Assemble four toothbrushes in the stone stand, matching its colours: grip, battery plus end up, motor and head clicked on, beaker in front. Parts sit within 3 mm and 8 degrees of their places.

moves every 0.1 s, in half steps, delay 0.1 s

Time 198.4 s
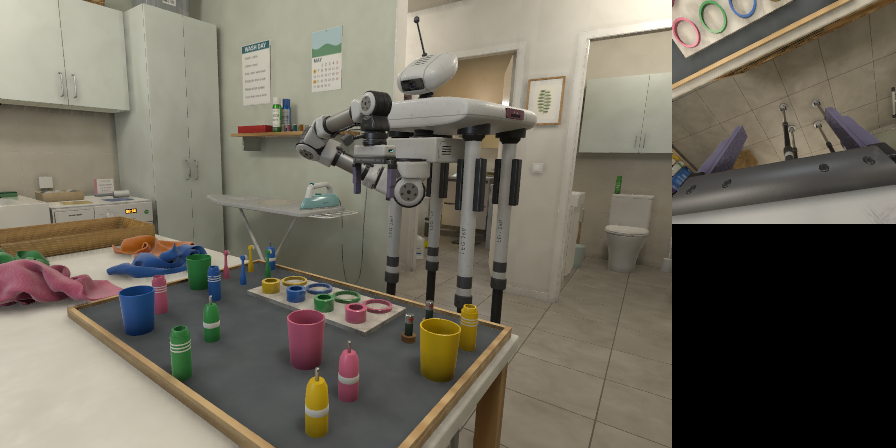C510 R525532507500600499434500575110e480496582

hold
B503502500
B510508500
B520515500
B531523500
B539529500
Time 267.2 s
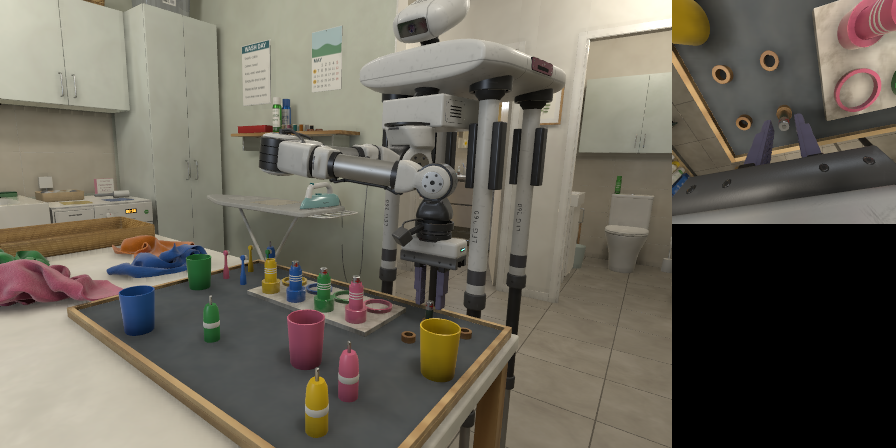C510 R546575422501600499423502564026e468505469

hold
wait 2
R498500501500500500497
R498500501500500500497
R500500500500500500506
hold
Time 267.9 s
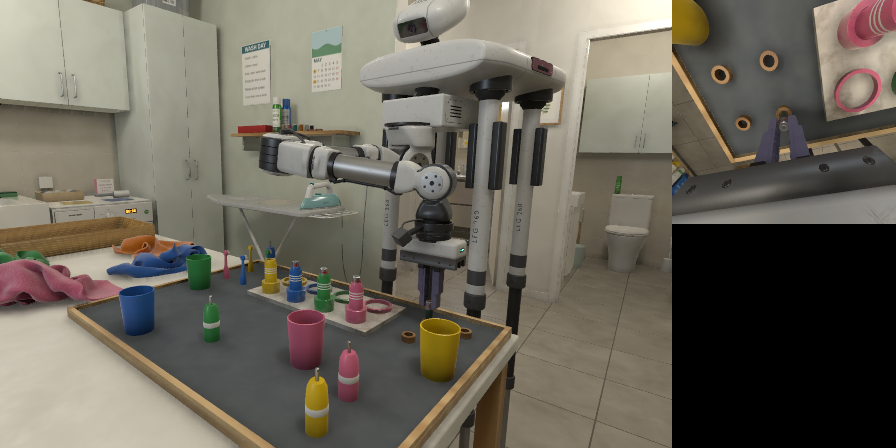C510 R546575422501600499423502564013e468505470

hold
R500488500
R498470501
R489444505
R477426512
R456424520502500499500
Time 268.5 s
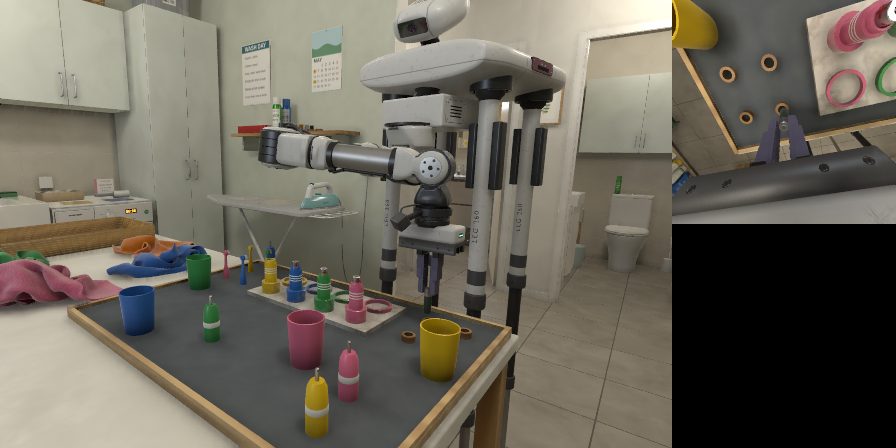C510 R543564424501600499423502564013e467499473

R436432528
R420446536
R414460542
R410470544
R407476543
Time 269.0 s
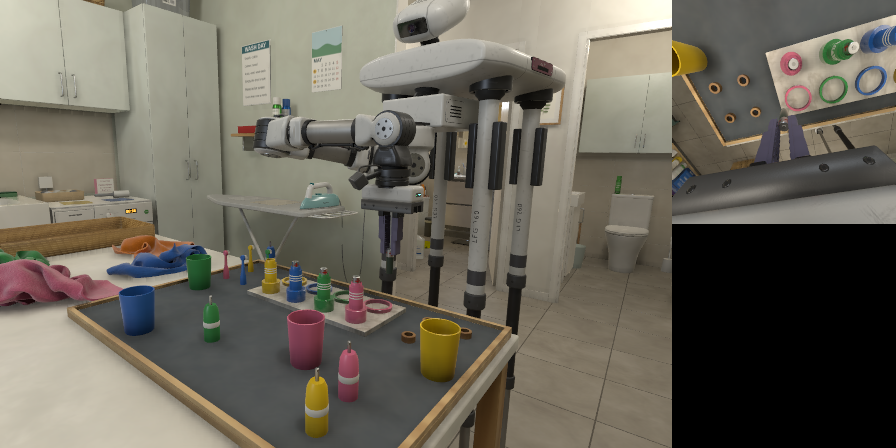C510 R522550433502600499424502564013e460495500

R406482541
R405486544
R405488544
R405488544
R405490544
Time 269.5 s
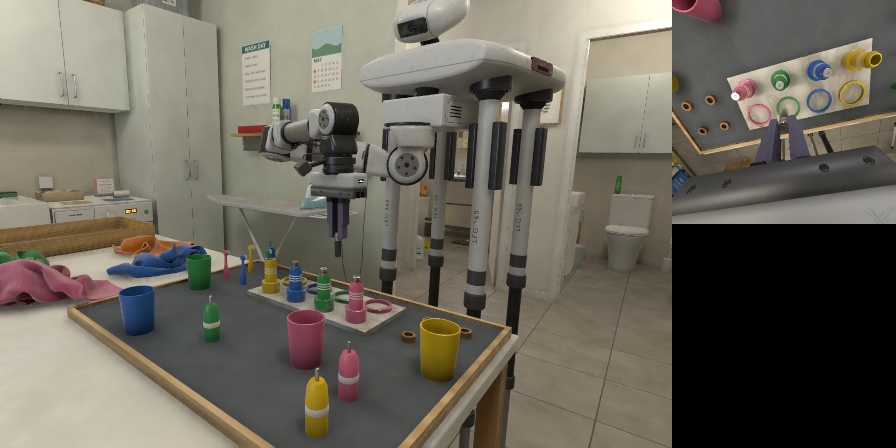C510 R497546445501600499424502564013e460498528

R405492544
R405496542e520498571
R406500541e524482569
R413510540e522490556
R422518535
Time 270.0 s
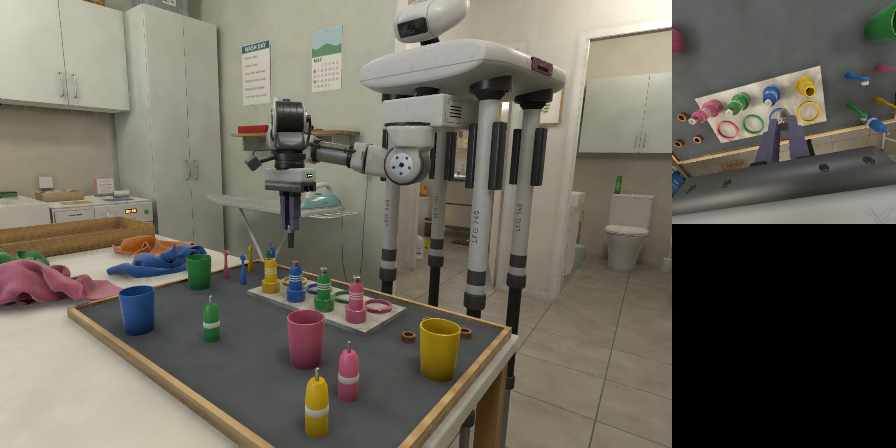C510 R472546457501600499424501564013e466498547

R447524525
R474524511
R492516502
R500506500
hold
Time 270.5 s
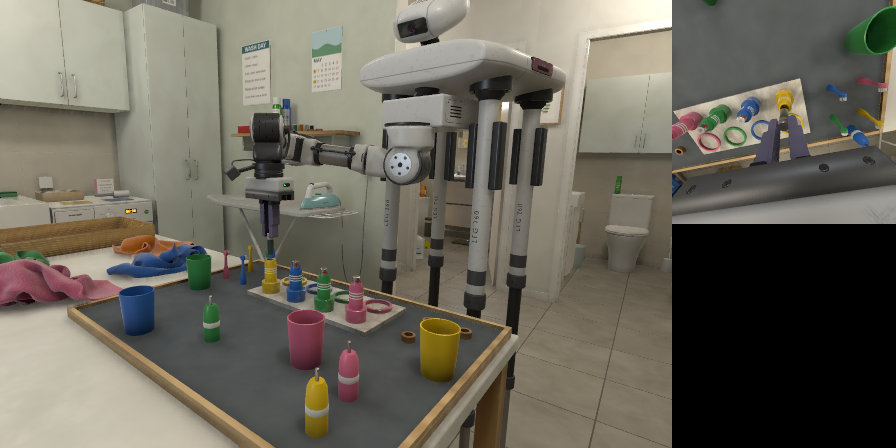C510 R464551460501600499424501564013e467501550

hold
R500508500498500501500
R498518501496500502500
R498524501
R500528500
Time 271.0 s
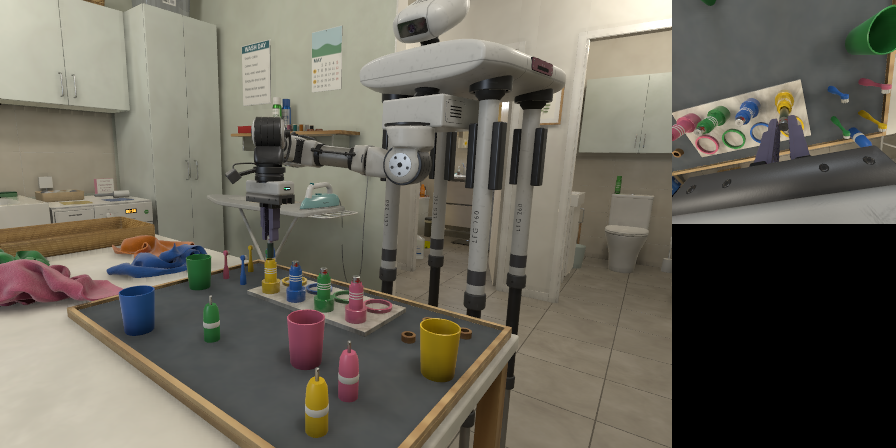C510 R464554460500600498424501564013e467503551

R500538500
R500546500
R500538500
R500522500500500500513
R500508500
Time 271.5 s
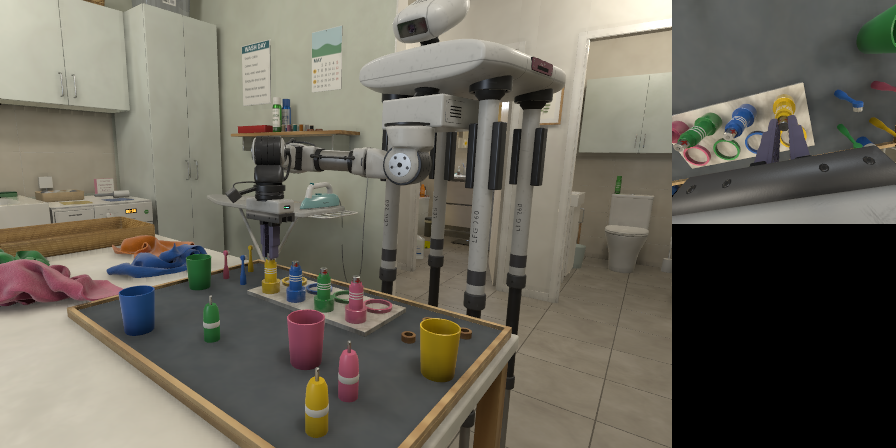C510 R464563460500600498423502564013e467508552

hold
hold
hold
hold
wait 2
R500488500
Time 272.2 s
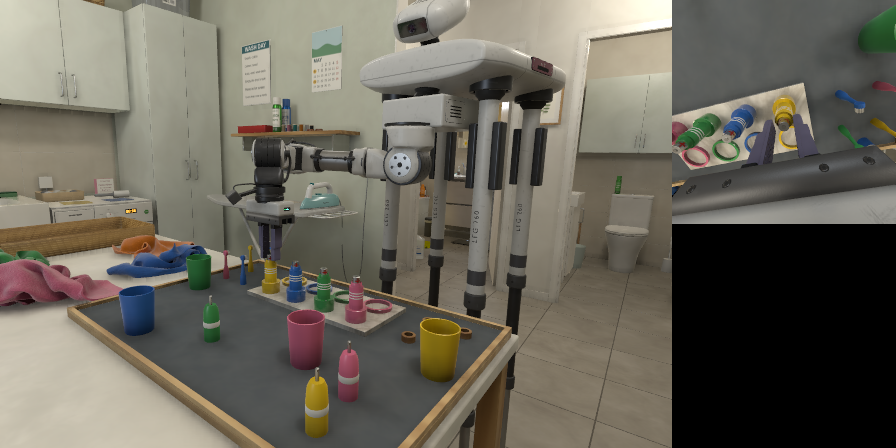C510 R464563460500600498423501564026e467508552

R499472503
R499450512
R497434524500500500517
R492436551
R489452575
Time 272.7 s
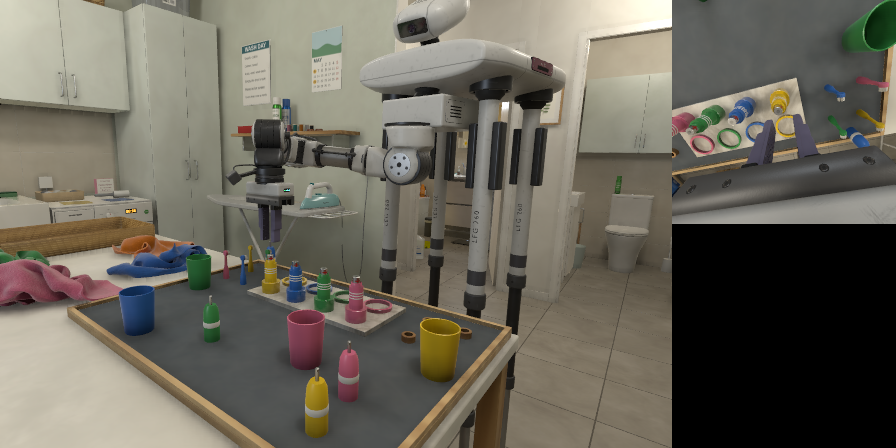C510 R463550466499600498423501564027e470502557

R485476590
R484496596502500499500
R485510598
R485518598502500499500
R485526595
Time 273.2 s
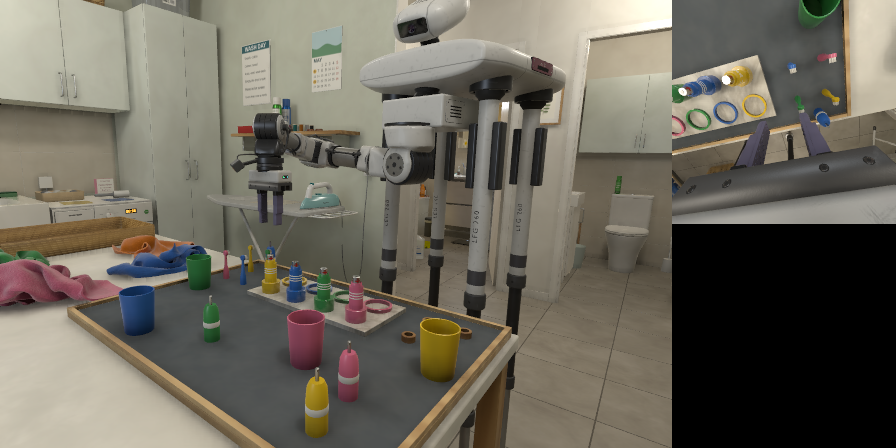C510 R459549492500600498423501564043e486505577

R485532593502500499500
R488540582
R489546566
R493542539
R496530518
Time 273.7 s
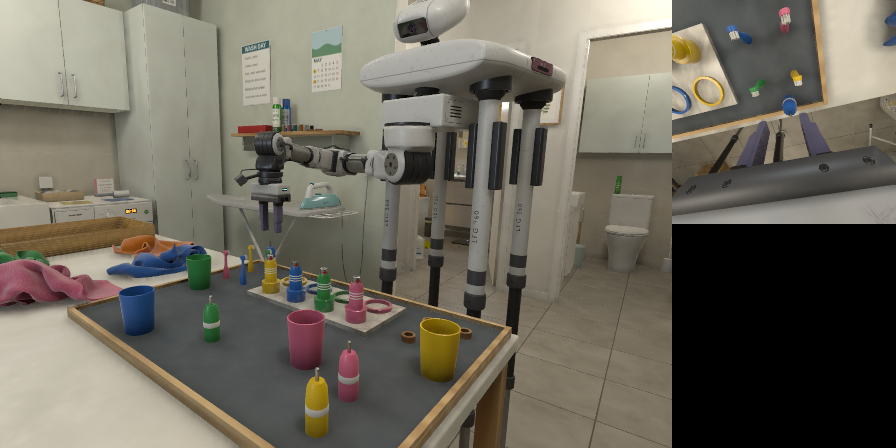C510 R456560511500600499423501564043e501512589

R498516505
hold
hold
hold
R500492500
R500484500
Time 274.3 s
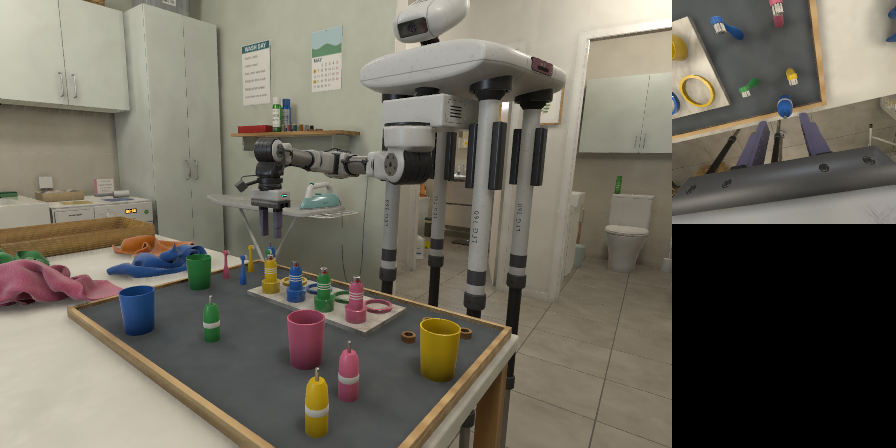C510 R456561511500600499423501564043e502513589

R500488500
hold
R500508500
R500516500
hold
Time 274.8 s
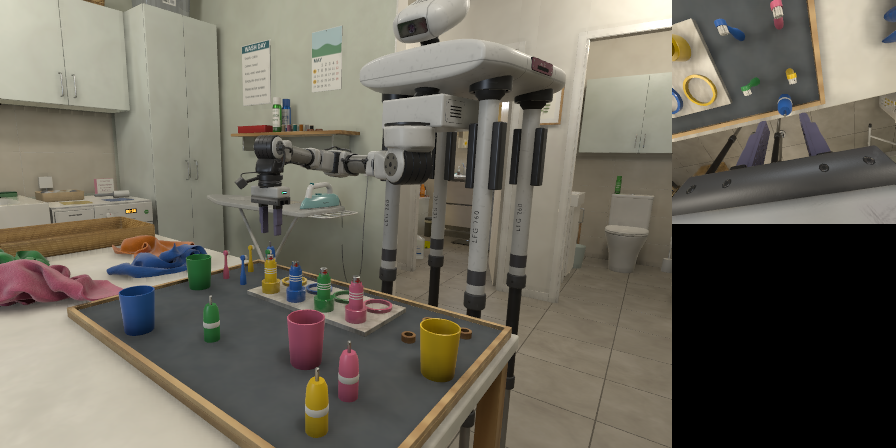C510 R456561511500600499423501564043e502513589

R500504500
hold
hold
R498512501
R498524501
R498542501
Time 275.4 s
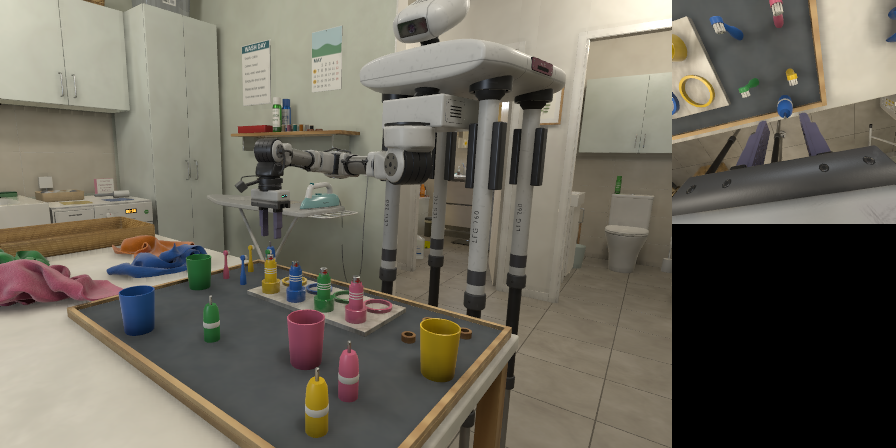C510 R456563512500600499423501564043e502514589

R498558501
R498564501e507538501
R500562500e506538499
R500550500
R500532500500500500460
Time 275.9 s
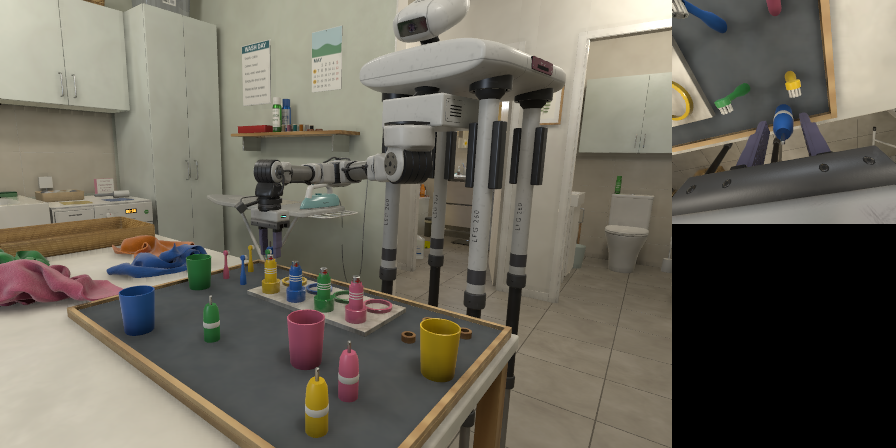C510 R456579512500600499423501564043e503523589

R500516500500500500460
R500508500500500500460
hold
R500500500500500500463
hold
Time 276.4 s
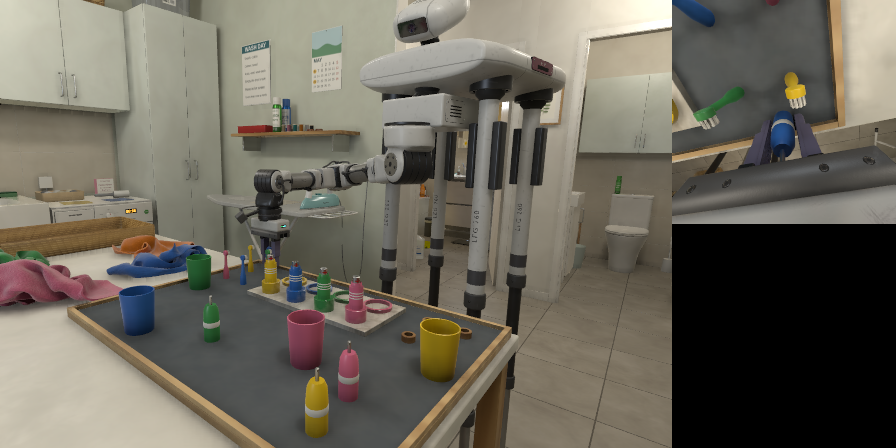C510 R456582512500600499423501564026e503524589

hold
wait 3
R500486500
R501470497
R503446492
R506426481
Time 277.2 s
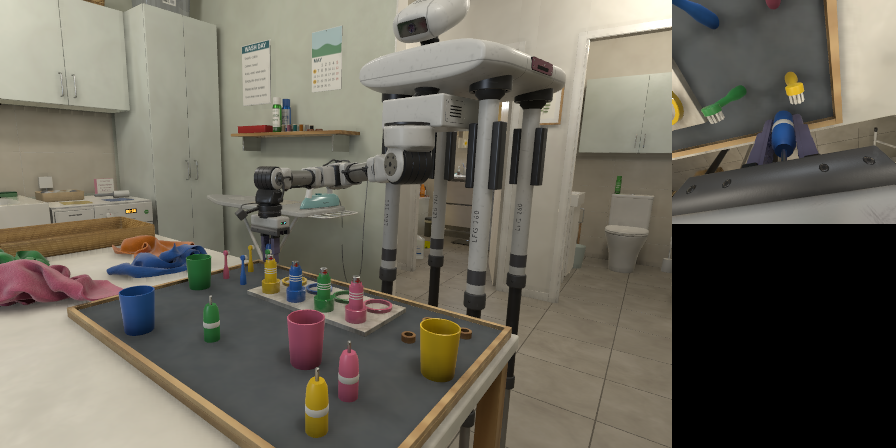C510 R456577511500600499423501564026e502520589

R512416467e469462484
R519418450500500500500e460464475
R525428435
R529438425
R532452417
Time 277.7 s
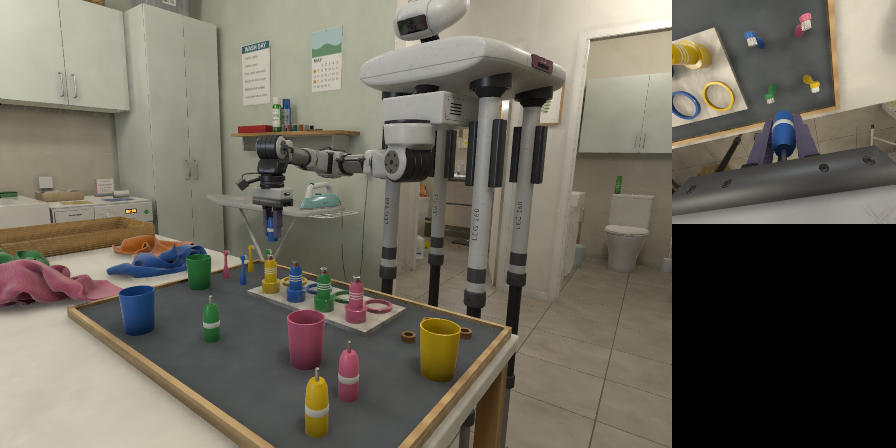C510 R460557499500600499424500564026e491510581

R532460412
R535468410
R536474408
R535480406
R535486406
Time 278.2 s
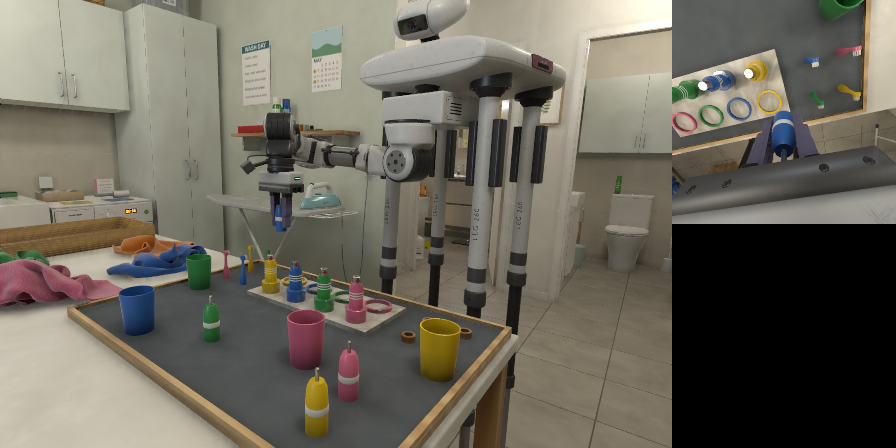C510 R470547475500600499424501564026e473502562

R537494405
R536504408
R531522419
R525538434
R516538461
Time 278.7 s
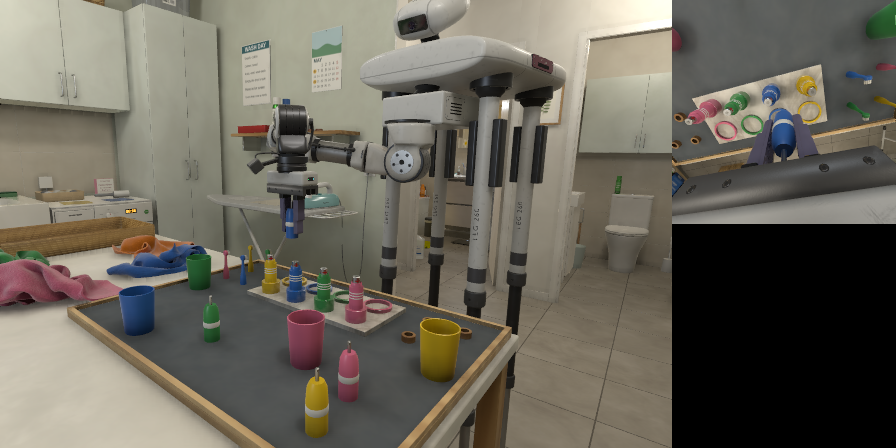C510 R478549451501600499423501564026e462499538

R505530484
R501516497
hold
hold
hold
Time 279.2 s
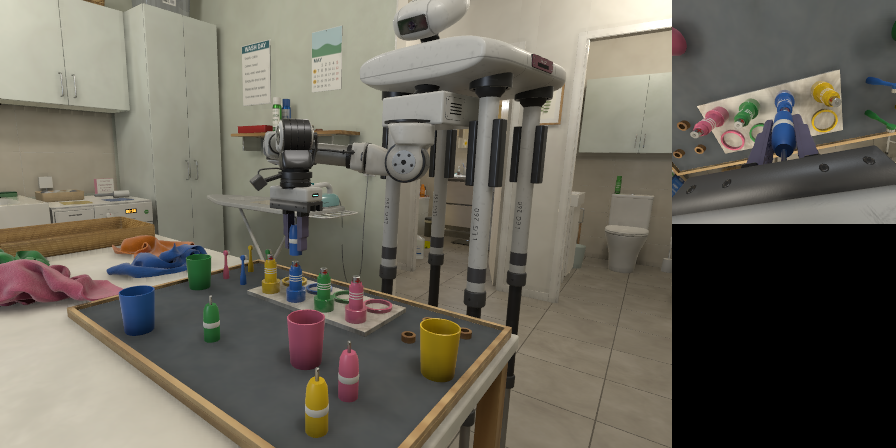C510 R480554447501600499423501564026e462501536

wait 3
R499500503
hold
R500500500
hold
R500504500
R500510500501500502500
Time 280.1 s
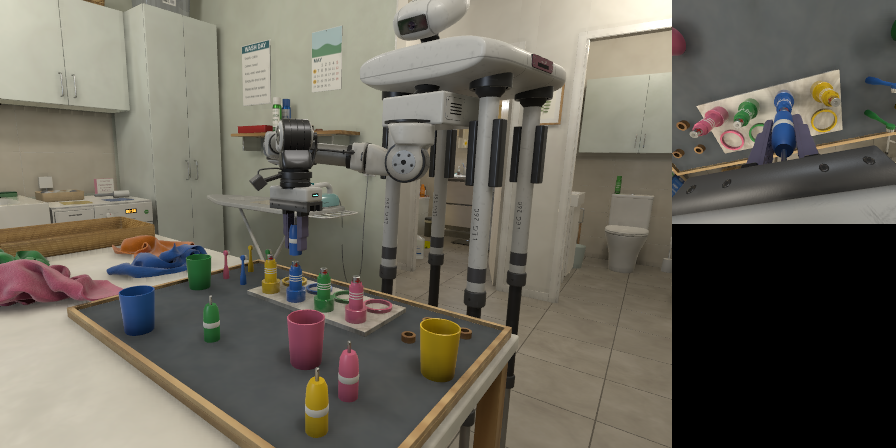C510 R480554448501600499423501564026e462501537

R500518500
R500522500501500502500
R500524500
R501524502
R498524501
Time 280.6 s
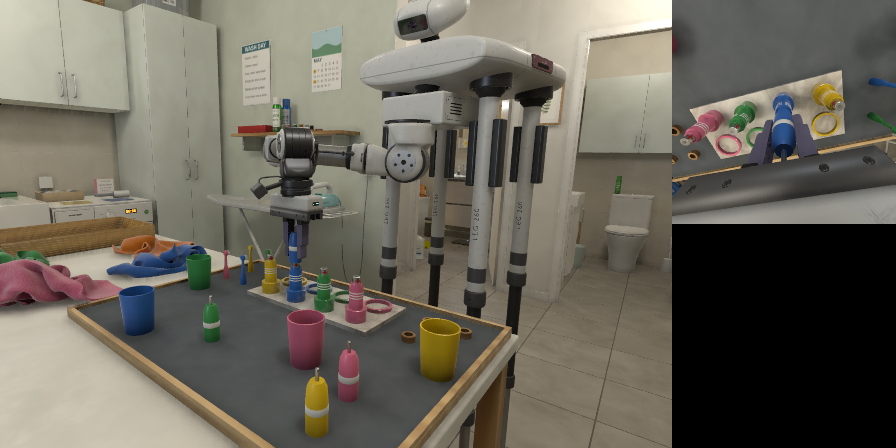C510 R480560448500600499423500564026e461504536

R498524501
R500524500
R500524500
R500528500
hold
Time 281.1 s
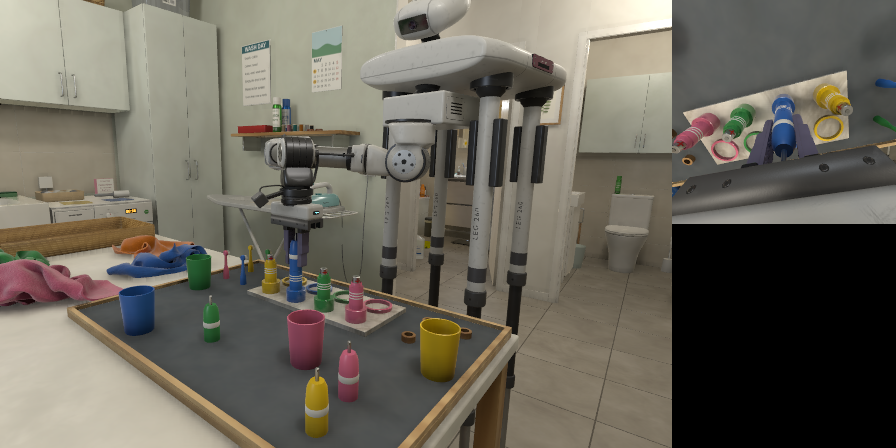C510 R480563448499600499423500564026e461505536

R498522501
R498514501
R498506501
R498498501
R498494501
R500494500
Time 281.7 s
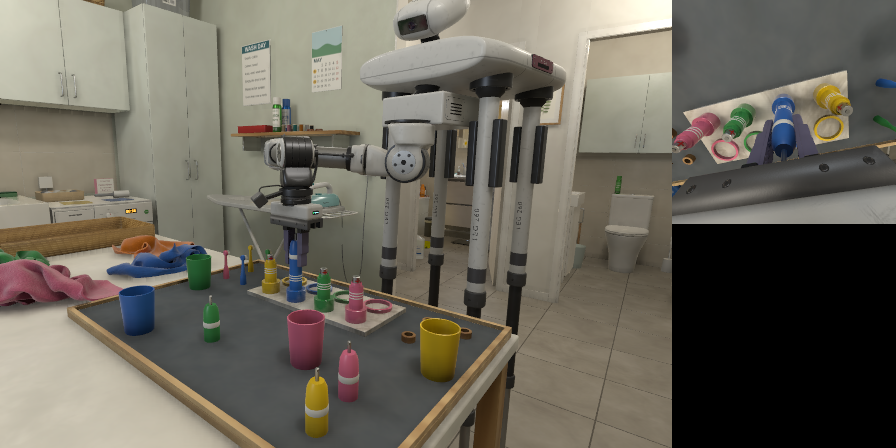C510 R480563448500600499423500564026e461505537

hold
hold
hold
R500502500
R500506500500500500513
hold
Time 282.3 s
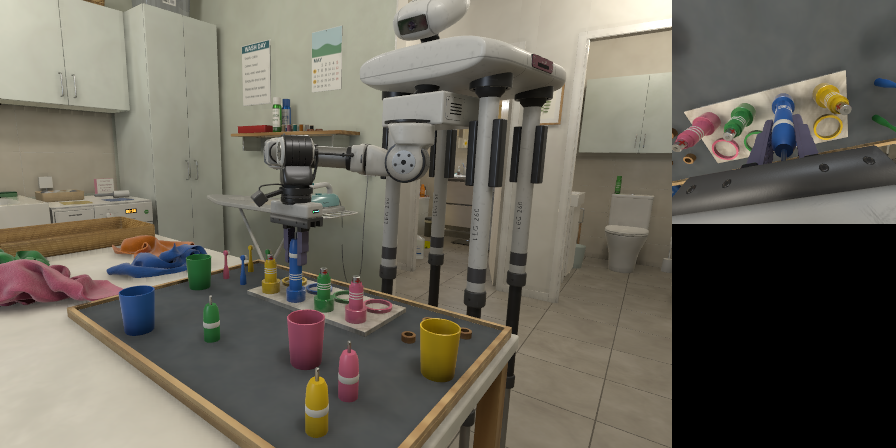C510 R480563448500600499423500564026e461505537

hold
hold
hold
hold
R500488500
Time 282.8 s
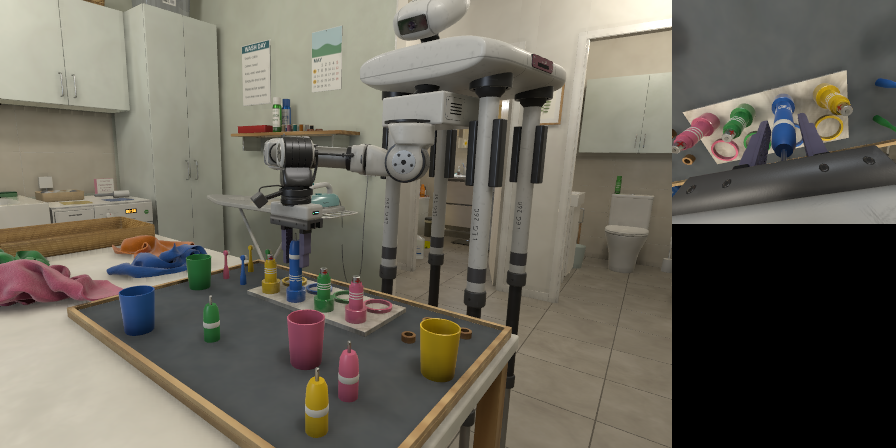C510 R480563448500600499423500564039e461505537

R500472500
R500446500
R499426498
R490420485
R477430469
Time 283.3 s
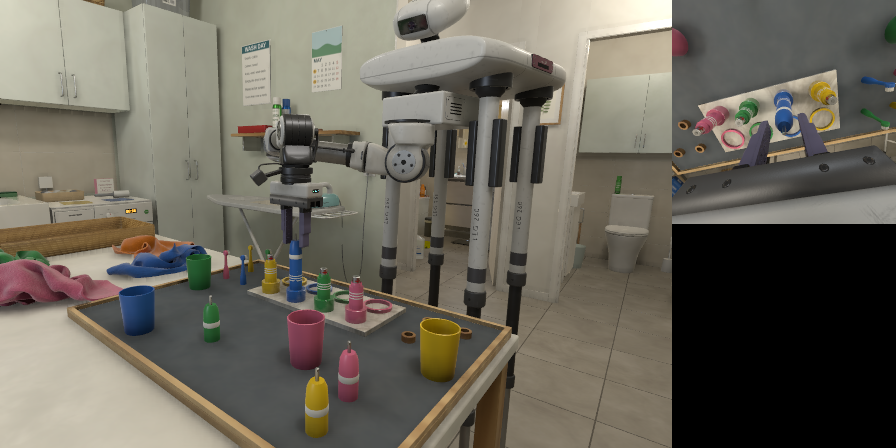C510 R479548447499600499424500564039e462497535

R462458447
R449488430500500500504
R442512422
R440524423
R440528423498500501500
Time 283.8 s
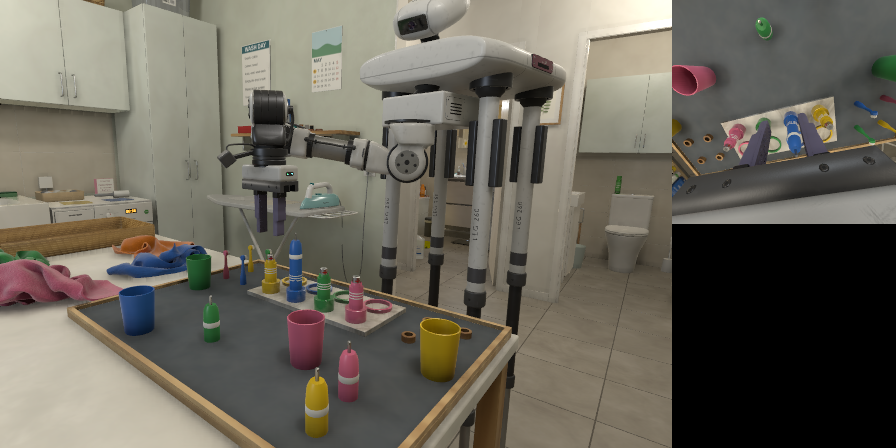C510 R465545429500600500424500564039e459495519

R440530423
R443534423
R444540425497500499500
R451550435
R461556450
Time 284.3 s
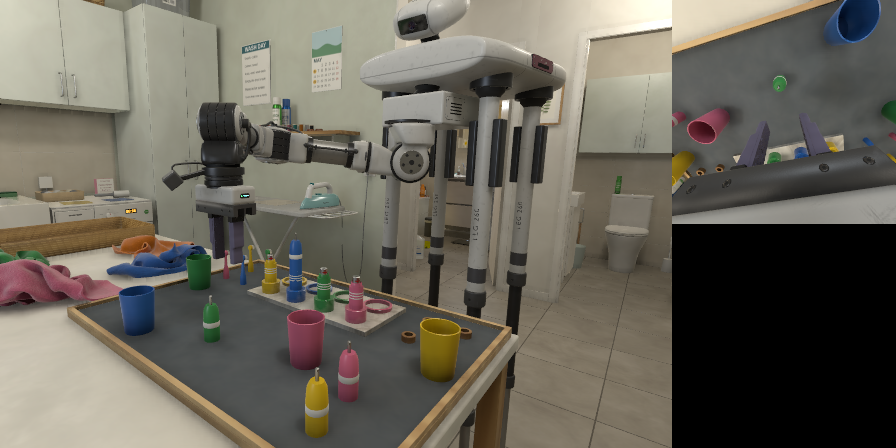C510 R450554409501600499424502564043e459501500

R476550470501500502500
R488534486
R496518497
hold
hold
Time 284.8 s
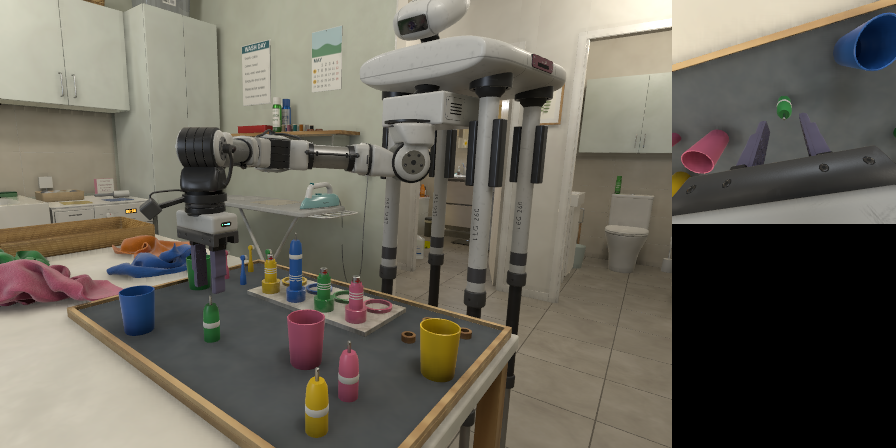C510 R447562405500600499424501564043e459504495

hold
R500512500498500501500
R500526500
R500544500
R500558500
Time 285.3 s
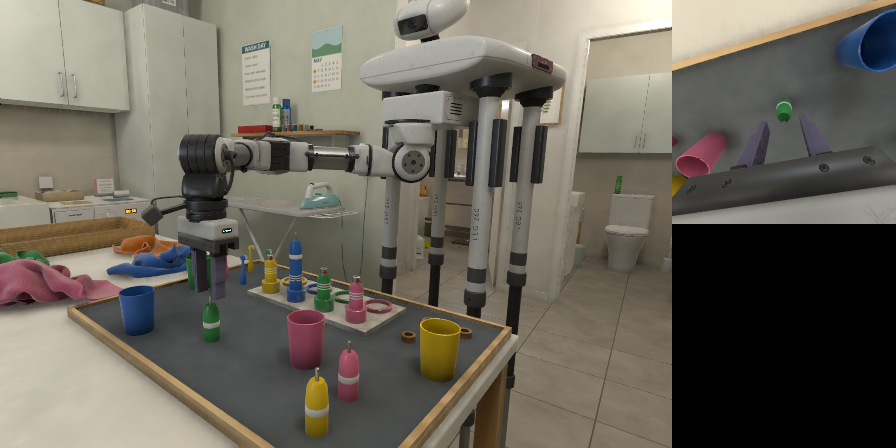C510 R447567405500600499424501564043e459507496

R500564500
R498562501
R500548500
R500532500500500500460
R500516500500500500460
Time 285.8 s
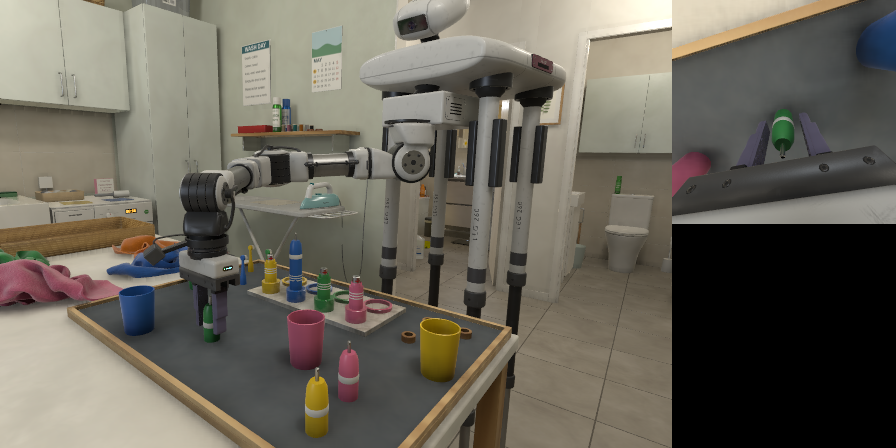C510 R447581405500600499423501564043e459514495

R500506500500500500460
R500502500500500500467
hold
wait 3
R502488504
R507474505
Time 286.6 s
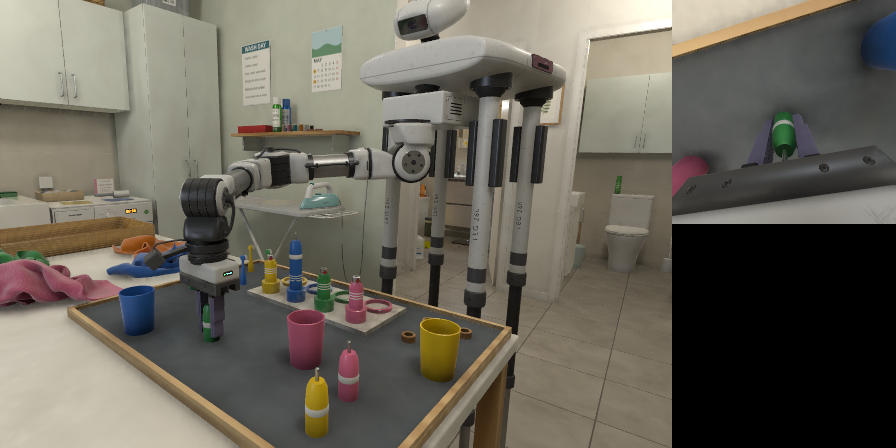C510 R447581406500600499423501564026e459514495

R523456515e496486522
R542444526
R559440537
R569442543
R573446546
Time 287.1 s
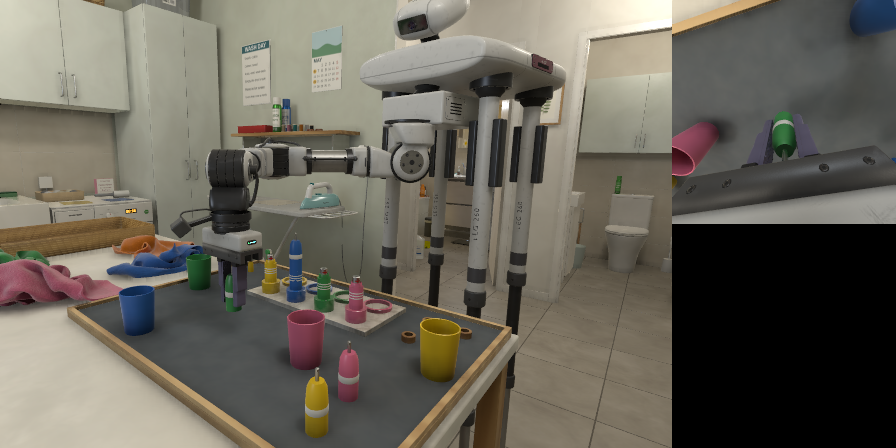C510 R459567413500600498423501564026e458507504

R575450547
R576454549
R579456550
R581460549
R579466550
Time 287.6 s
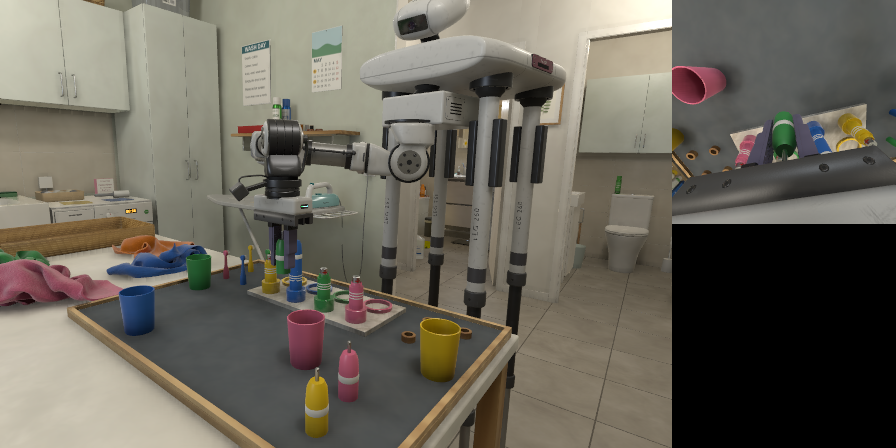C510 R480555426500600498423501564026e458500514

R576478549
R569490543
R546508528
R522518513
R509514504
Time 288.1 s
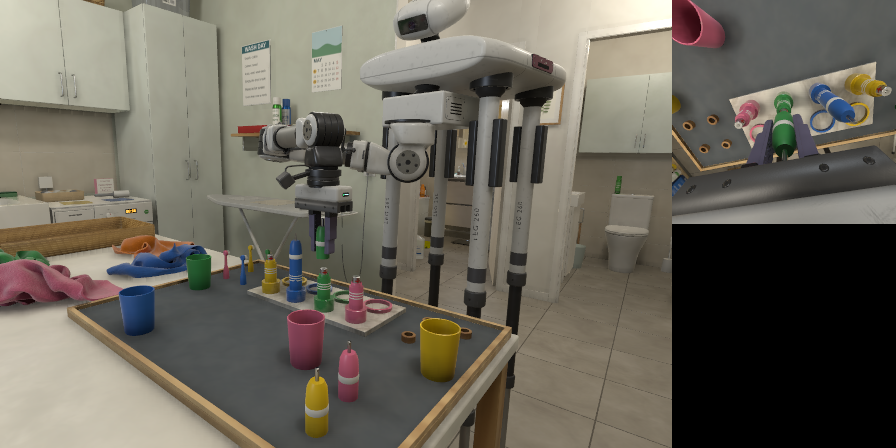C510 R495554435500600498424501564026e459499519

R503506501
hold
hold
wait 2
R497506499501500502500
R497512499502500504500
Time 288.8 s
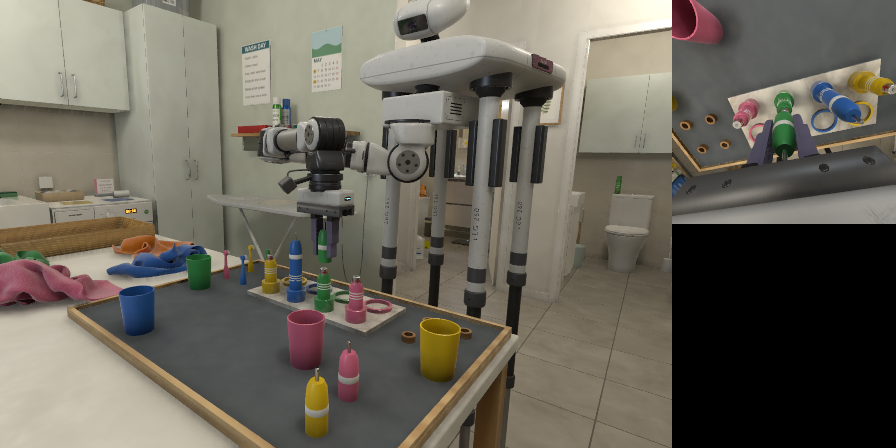C510 R495555435500600499424501564026e459499518

R497518499502500504500
R500522500
R500524500
R500524500e499518498
R500524500e499518498
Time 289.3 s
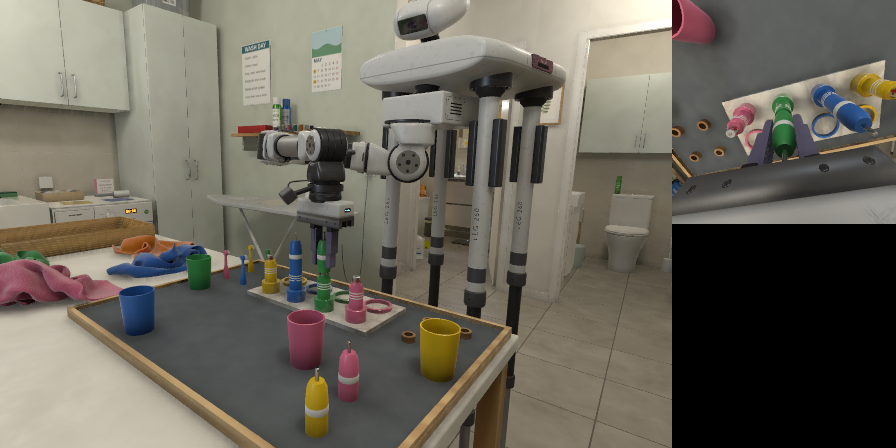C510 R495561435499600500423499564026e458502518

R500524500e499514498
R500522500e499512498
R498528501
R498528501
R498526501
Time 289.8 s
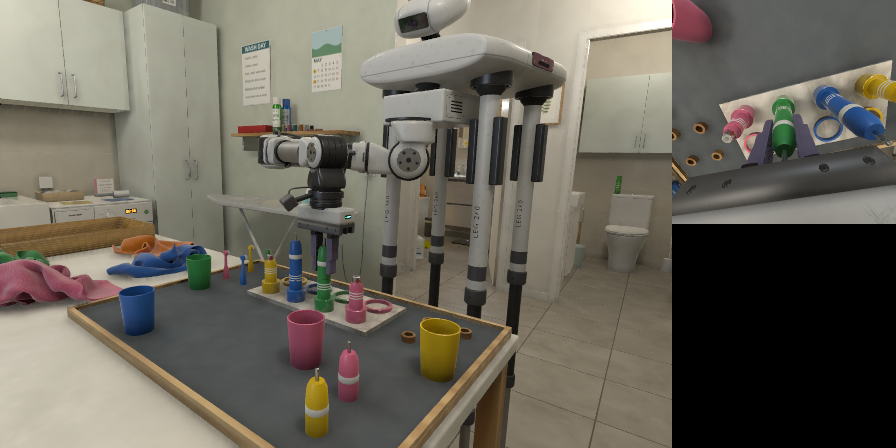C510 R495563435499600499423500564026e458503518

R498518501503500501500
R498510501
R498500501
R498494501
R498492501
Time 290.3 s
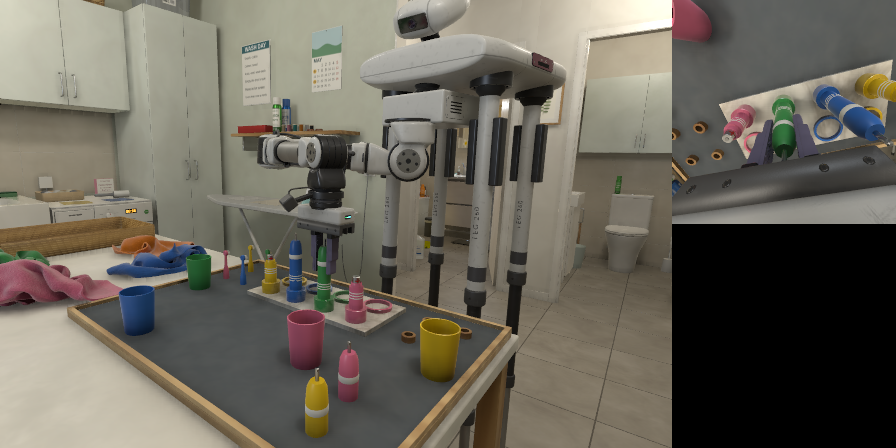C510 R495563435499600500423499564026e458503517

hold
hold
hold
R498504501
R498506501500500500513
R498506501
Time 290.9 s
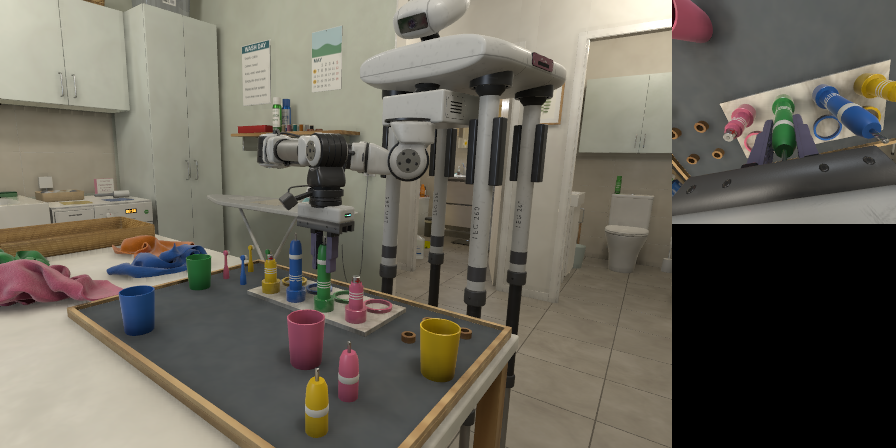C510 R495562435499600500423500564026e458503518

R498502501501500502500
hold
hold
hold
hold
